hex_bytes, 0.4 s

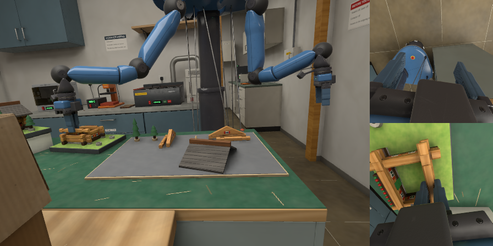R -483 183 800, 0 100 0, -28 0 -96, 13. L 623 161 901, 6 100 -6, -36 -4 -93, 94. Base. Camera 271, -2 23 97, 100 7 0

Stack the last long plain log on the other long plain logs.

80180F86E8017FF81CFFF800800800800800800000800800800
